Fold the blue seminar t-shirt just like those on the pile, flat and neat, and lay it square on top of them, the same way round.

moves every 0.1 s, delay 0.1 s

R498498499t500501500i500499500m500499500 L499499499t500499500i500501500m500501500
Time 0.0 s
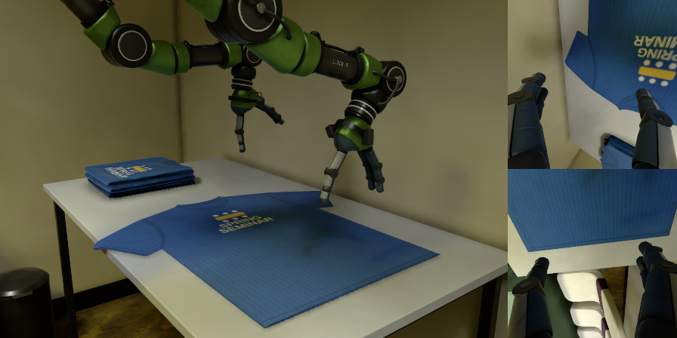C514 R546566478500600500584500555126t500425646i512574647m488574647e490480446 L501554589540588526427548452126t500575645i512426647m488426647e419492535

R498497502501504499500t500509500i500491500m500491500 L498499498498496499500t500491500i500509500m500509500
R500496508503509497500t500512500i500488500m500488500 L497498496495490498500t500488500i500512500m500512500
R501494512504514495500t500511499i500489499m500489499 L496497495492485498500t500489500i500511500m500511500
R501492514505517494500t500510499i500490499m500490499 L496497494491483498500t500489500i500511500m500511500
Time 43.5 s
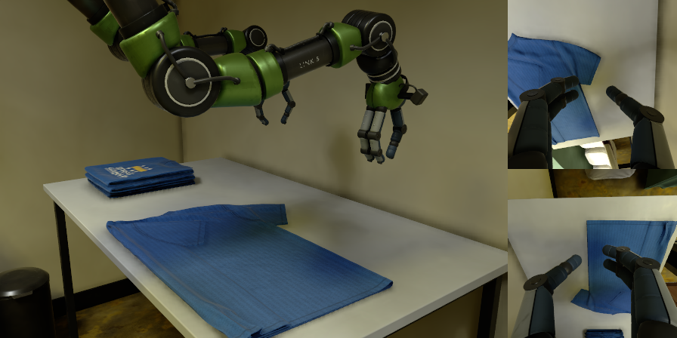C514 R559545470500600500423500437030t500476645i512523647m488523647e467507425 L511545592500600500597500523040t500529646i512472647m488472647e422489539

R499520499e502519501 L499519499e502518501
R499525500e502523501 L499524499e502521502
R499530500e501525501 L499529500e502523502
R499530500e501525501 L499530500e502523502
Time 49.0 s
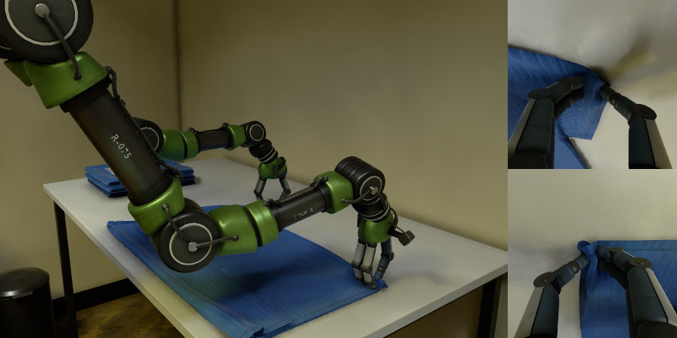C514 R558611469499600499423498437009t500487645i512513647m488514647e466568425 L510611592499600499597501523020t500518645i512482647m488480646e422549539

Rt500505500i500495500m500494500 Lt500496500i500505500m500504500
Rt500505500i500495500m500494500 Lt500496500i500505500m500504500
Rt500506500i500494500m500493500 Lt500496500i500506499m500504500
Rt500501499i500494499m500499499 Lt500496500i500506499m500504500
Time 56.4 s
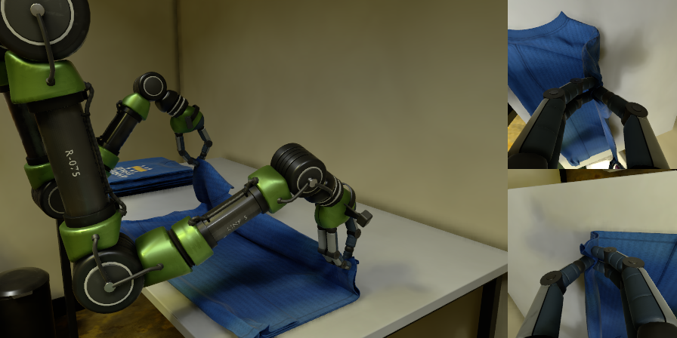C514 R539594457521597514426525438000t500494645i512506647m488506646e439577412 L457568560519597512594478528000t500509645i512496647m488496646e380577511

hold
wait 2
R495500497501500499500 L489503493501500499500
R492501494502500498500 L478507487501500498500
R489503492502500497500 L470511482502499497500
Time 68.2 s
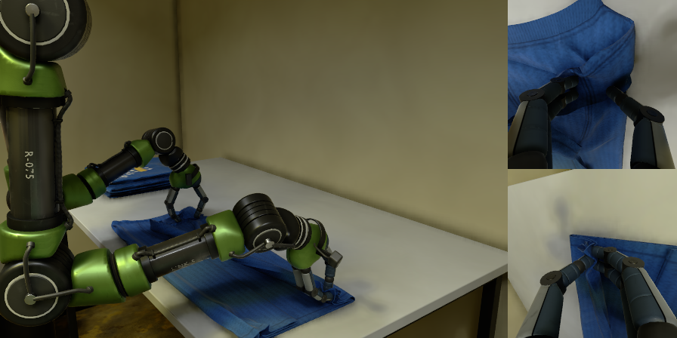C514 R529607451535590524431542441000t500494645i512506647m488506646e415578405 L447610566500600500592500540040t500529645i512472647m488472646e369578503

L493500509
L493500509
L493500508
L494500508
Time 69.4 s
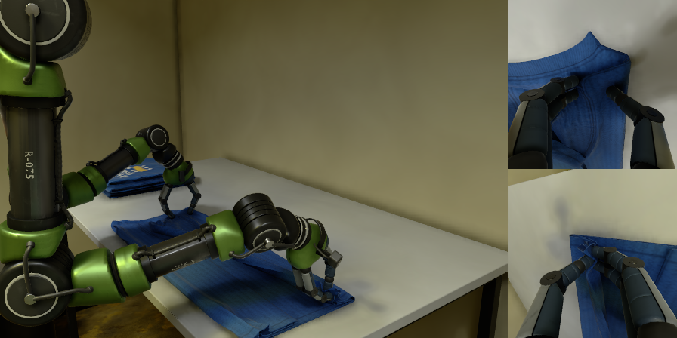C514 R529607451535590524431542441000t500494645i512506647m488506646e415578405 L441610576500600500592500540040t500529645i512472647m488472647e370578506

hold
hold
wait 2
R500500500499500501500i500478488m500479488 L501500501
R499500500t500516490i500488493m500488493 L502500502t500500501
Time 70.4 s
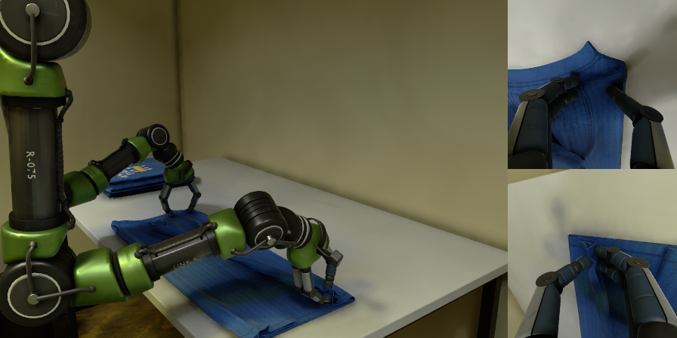C514 R529608451533592522430539441008t500488644i512513646m488513646e416578405 L441610578500600500592500540040t500529646i512472647m488472647e372578507

R496500498496500506500t500493500i500507500m500507500 L502500502
R495500497495500507500t500499500i500501500 L502499502t500500499
R494501496495500508500 L502498501
R493501495494500508500t500501500 L501497501t500501499
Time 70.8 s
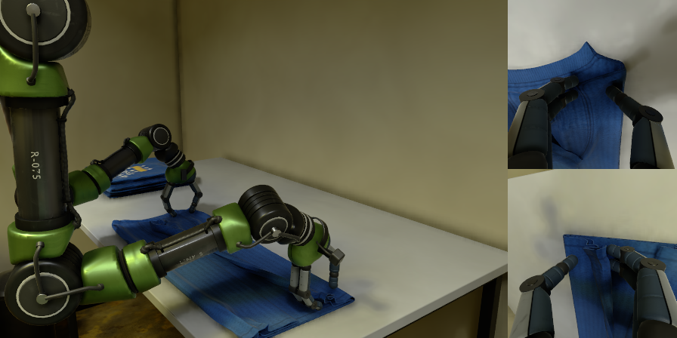C514 R528608450527595518427532439041t500470645i512529647m488528646e419578406 L442610579500600500592500540040t500529646i512472647m488472647e373578508

R493500495494500508500 L500494500
R492500495495500508500 L500492500
R492499494496500507500 L500490500
R491499494496500506500 L500489499
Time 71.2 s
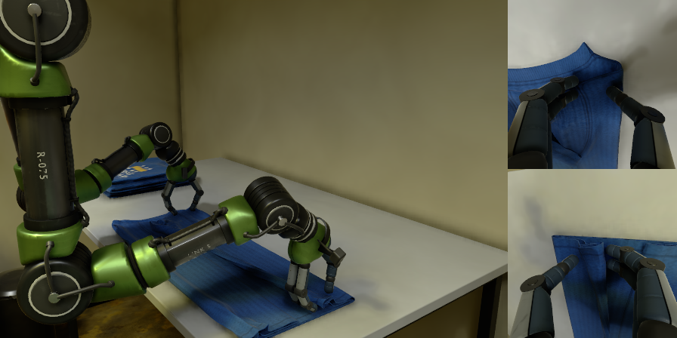C514 R525608448517598511425520437040t500471645i512528647m488528646e422578407 L442609580500600500592500540041t500529645i512472647m488472647e373578509

R491499493496500505500 L499487497
R491499494496500505500 L498485495
R491499494497500505500 L497483493500501500500
R491499494497500505500 L497482492
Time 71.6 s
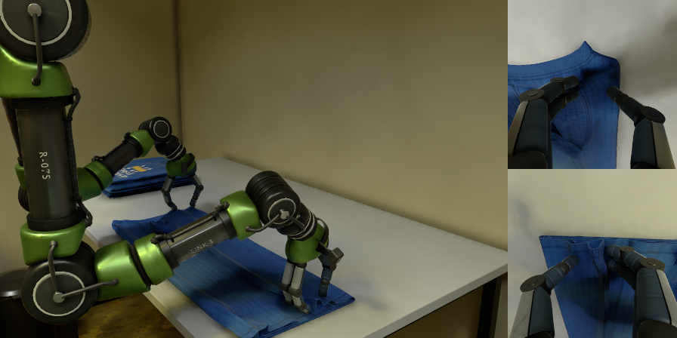C514 R522608446510599506424512437040t500471645i512528647m488528646e423578407 L442605579500600500592500540041t500529645i512472647m488472647e374577510

R492499494497500504500 L497481490500502500500
R493498495497500504500 L496481490
R494495496498500503500 L496481489500502500500
R495490497498500503500 L496482489
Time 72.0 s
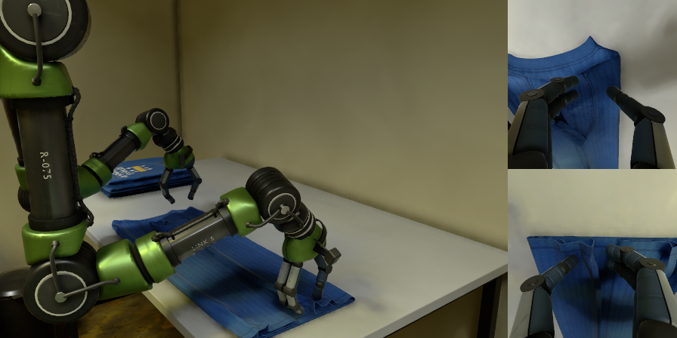C514 R519608444505600503423505436040t500471645i512528647m488528646e424578407 L441598576500600500593500538041t500529645i512472647m488472647e374578509

R496485497498500503500 L496483488500502500500
R497481498 L496484488
R498479498499500502500 L495485486
R498478499 L495485485500501500500
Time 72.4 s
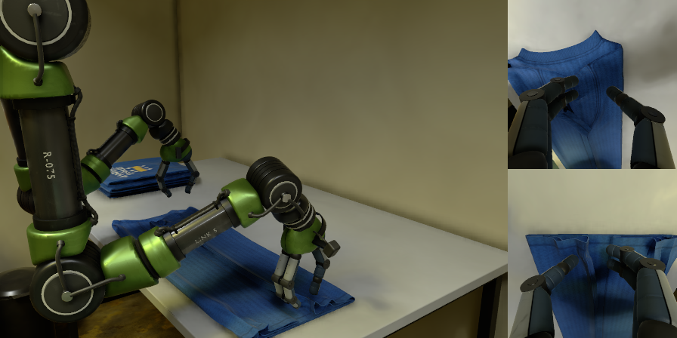C514 R518604443501600501423501436040t500471645i512528647m488528646e426578408 L440592572500600500593500536041t500529645i512472647m488472647e373578509

R499478500 L494485483500502500500
R500476501500498500500 L494486482
R500474502500497500500 L493487481499502500500
R500471503500496500500 L493487480499502500500
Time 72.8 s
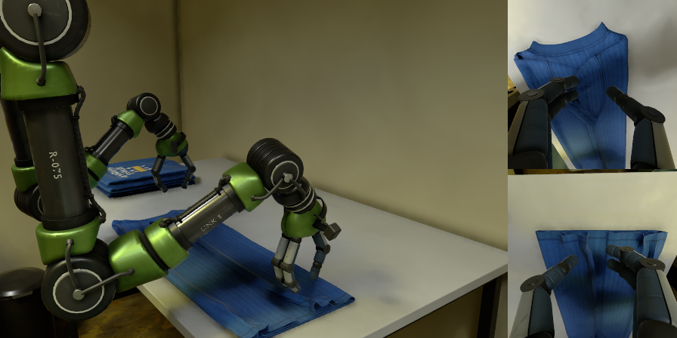C514 R518596443500600500423500436040t500471645i512528647m488528646e430578409 L438587566500600501594500534041t500529645i512472647m488472647e372578507

R501469504500496500500 L493487479500502500500
R502470505500496500500 L493488480500502500500
R502478503500497500500 L495492485
hold
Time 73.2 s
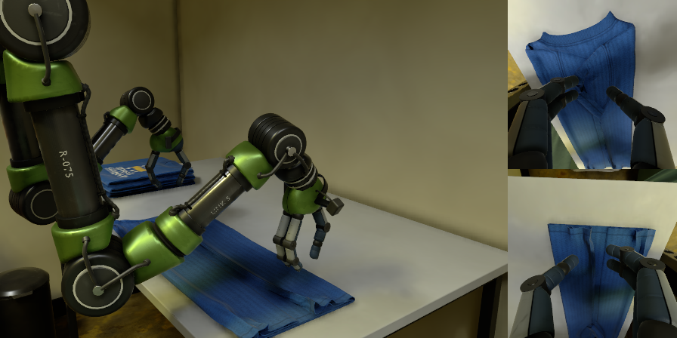C514 R518586445500600500426500432040t500471645i512528647m488528646e437578411 L436582559500600501595500532041t500529645i512472647m488472647e370578504

hold
hold
hold
L502504493500506500500t500509501i500491500m500491500
L506509485500512500500
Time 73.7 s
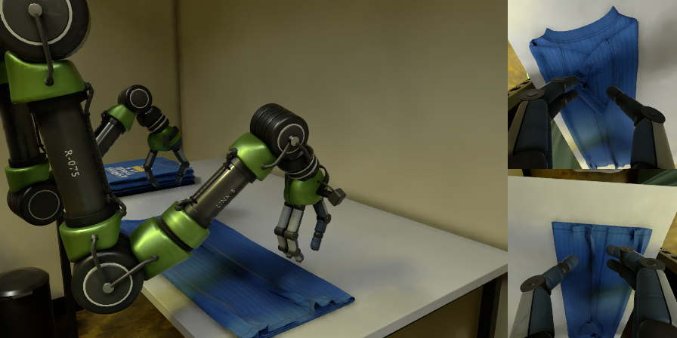C514 R519583445500600500427500431040t500471645i512528647m488528646e439577412 L435582558500600500595500532041t500529645i512472647m488472647e370578504

L508512480500516500500t500507500
L508513479500516500500
L508513480500516499500
L507513482500515499500
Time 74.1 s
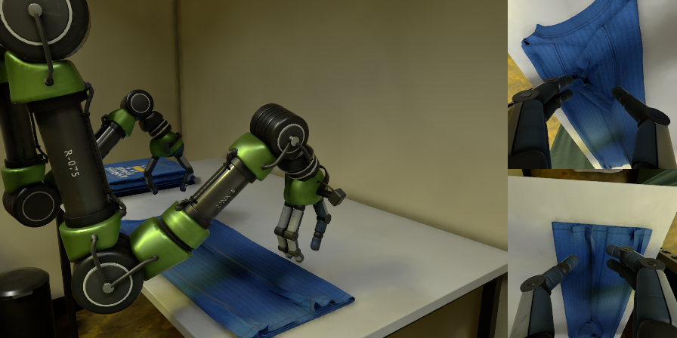C514 R519583445500600500427500431040t500471645i512528647m488528646e439577412 L438585552500600500599500516057t500538646i512464647m488463647e367578502

L507513483500514500500
L506513484500514500500
L506513485500513500500
L505513486500512499500
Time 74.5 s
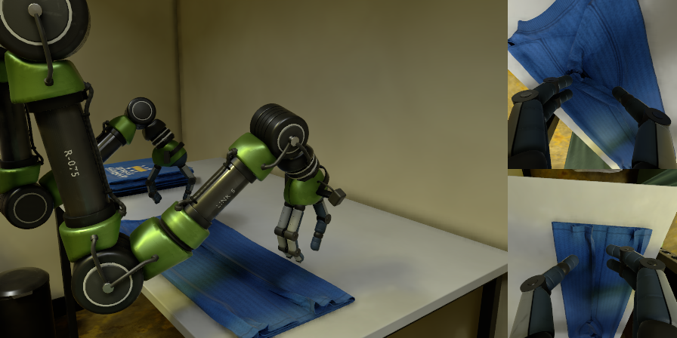C514 R519583445500600500427500431040t500471645i512528647m488528646e439577412 L441590545500600501600500498058t500538645i512463647m488463647e365578500

L504514488499511500500
L503514489499510500500
L502514491500509500500
L502514492500509499500
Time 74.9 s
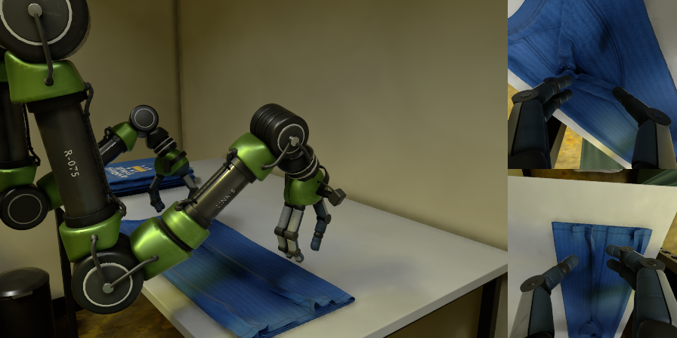C514 R519583445500600500427500431040t500471645i512528647m488528646e439577412 L442595541500600500599500483058t500538645i512463647m488463647e363578498

L502515493500509499500
L502516493500509500500
L501517494500508500500
L501516494500507500500
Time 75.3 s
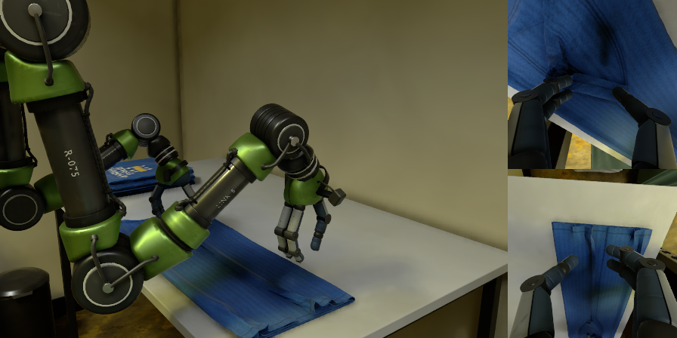C514 R519583445500600500427500431040t500471645i512528647m488528646e439577412 L443601538500600500596500472058t500538645i512463647m488463647e361578497

L501515495500506500500
L501513495500505500500
L500511496
L499508496500502500500
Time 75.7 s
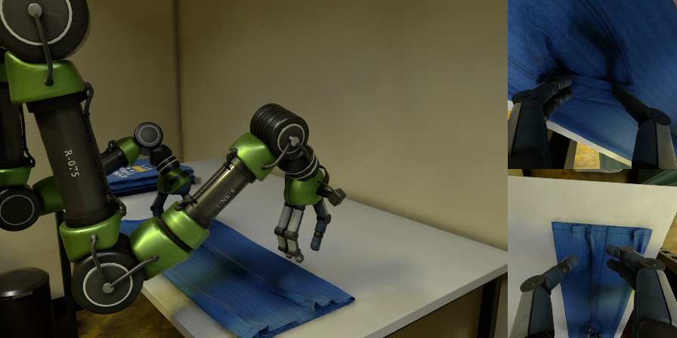C514 R519583445500600500427500431040t500471645i512528647m488528646e439577412 L444607537500600500594500465058t500538645i512463647m488463647e360578496

L499506496
L498505496
L498504496
L497503495
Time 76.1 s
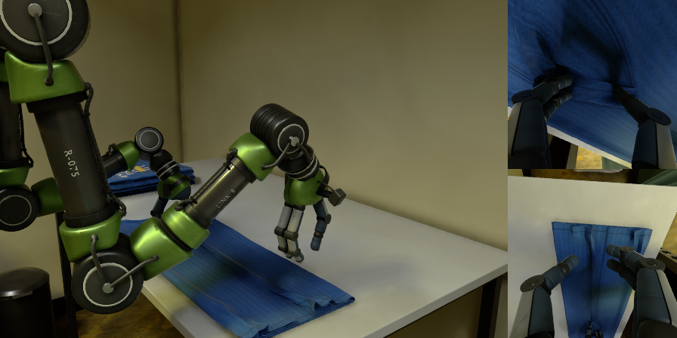C514 R519583445500600500427500431040t500471645i512528647m488528646e439577412 L444609535500600500593500463058t500538645i512463647m488463647e359578496

L497502493
L496501491
L495501489
L494501487
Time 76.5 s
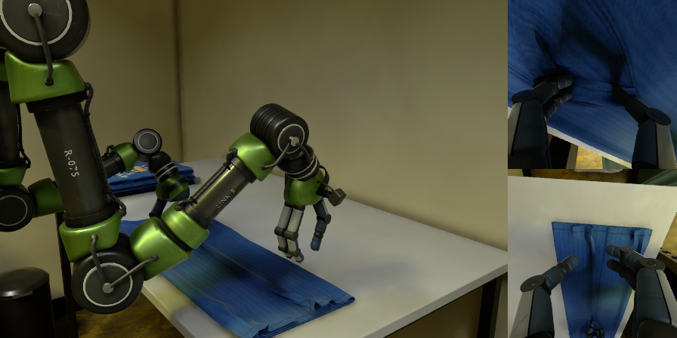C514 R519583445500600500427500431040t500471645i512528647m488528646e439577412 L443610533500600501593501463058t500538645i512463646m488463647e357578495

L493501486
L493501485
L493501485
L493501485
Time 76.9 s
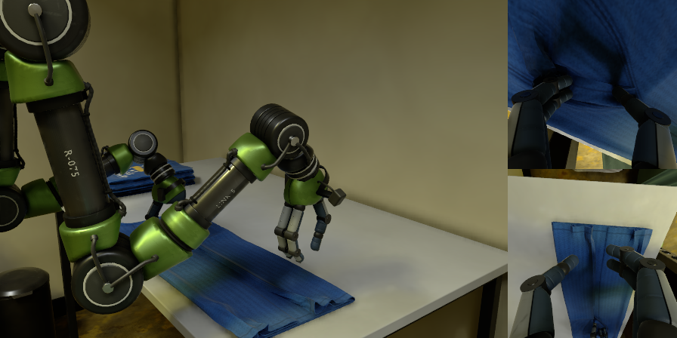C514 R519583445500600500427500431040t500471645i512528647m488528646e439577412 L441610529500600501593501463058t500538645i512463646m488463647e354577493

L493501485
L493501485
L493501484
L493501484
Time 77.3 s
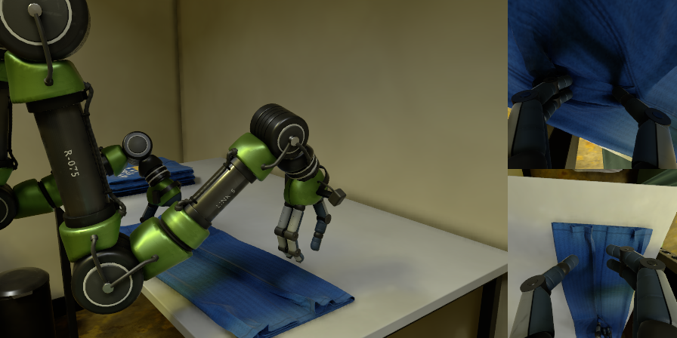C514 R519583445500600500427500431040t500471645i512528647m488528646e439577412 L439610524500600501593501463058t500538645i512463646m488463647e349577492

L493501485m500499499
L493501487
L495501489t500500501
L495500490m500499500
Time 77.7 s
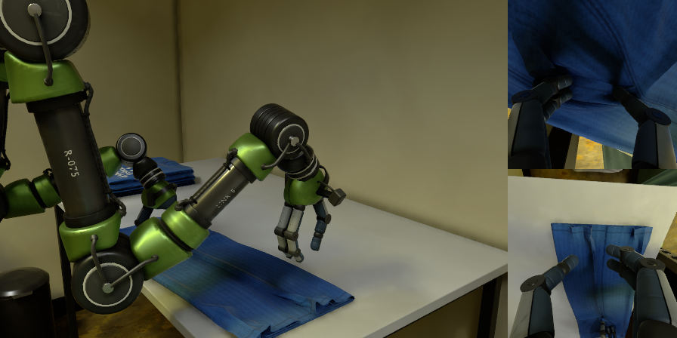C514 R519583445500600500427500431040t500471645i512528647m488528646e439577412 L437610519500600501593501463058t500538645i512463646m488463646e345576491

L496498492
L497494494m500499501
L498490495
L498487496m500500501
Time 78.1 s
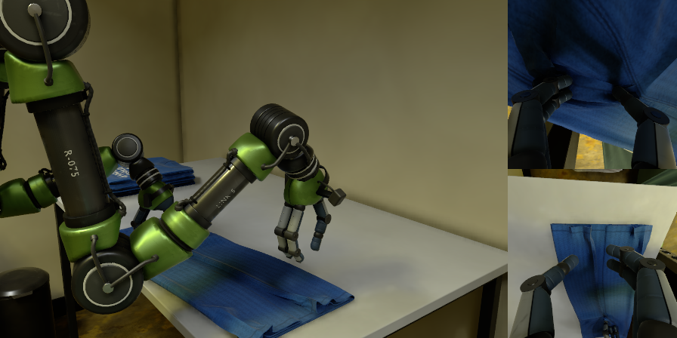C514 R519583445500600500427500431040t500471645i512528647m488528646e439577412 L436609516500600500593501463058t500538646i512463647m488463646e343575491

L498485498t500500499m500501500
L499483499
L501482501
L502481503500501500500
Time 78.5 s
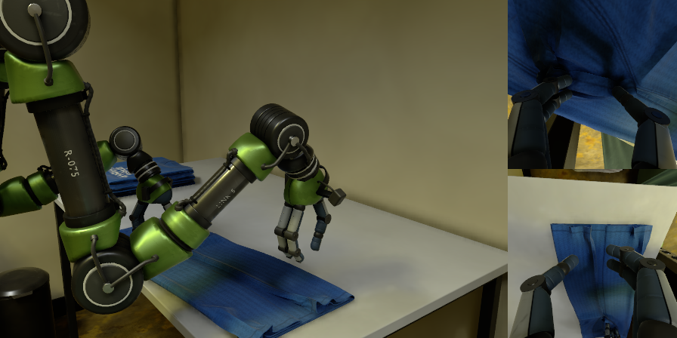C514 R519583445500600500427500431040t500471645i512528647m488528646e439577412 L436604515500600500593500463058t500538646i512463647m488463647e343575491

L504480506
L505478508500502500500
L507476510
L508474511500503500500
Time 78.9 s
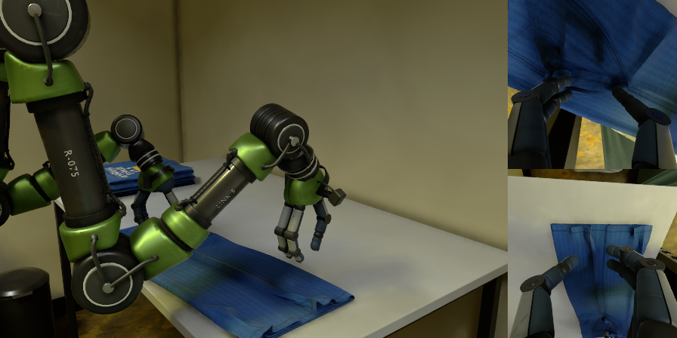C514 R519583445500600500427500431040t500471645i512528647m488528646e439577412 L437597517500600500593500462058t500538645i512463647m488463647e349577493

L510473513
L510473514500503500500
L507481510
L503490505
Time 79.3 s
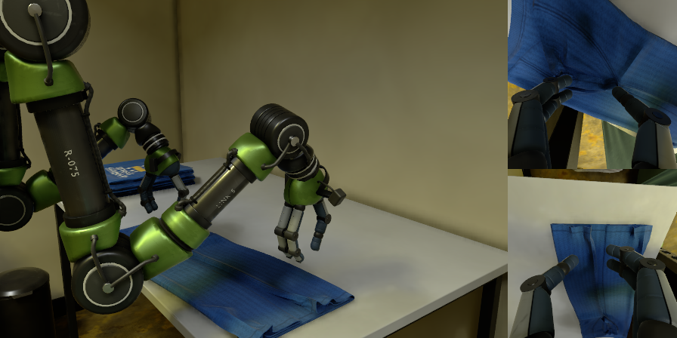C514 R519583445500600500427500431040t500471645i512528647m488528646e439577412 L441588522500600500591500459058t500538645i512463647m488463647e359578497

hold
hold
hold
L493501506500492500500t500504500i500496500m500496500
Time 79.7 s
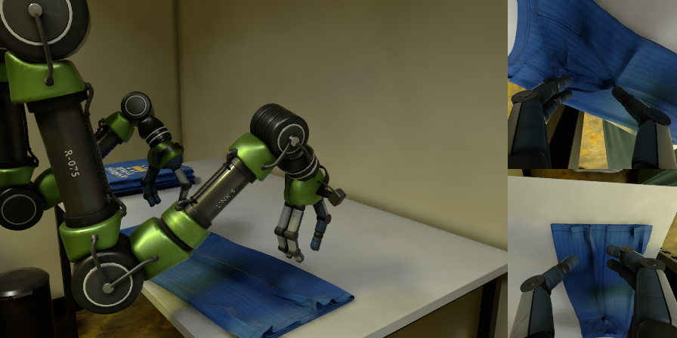C514 R519583445500600500427500431040t500471645i512528647m488528646e439577412 L442585523500600500591500458058t500538645i512463647m488463647e362578498

L487502514500484500500t500513500i500488500m500487500
L483504518500479499500t500520500i500480500m500480500
L482505519500479499500t500519500i500481500m500481500
L483506518500480500500
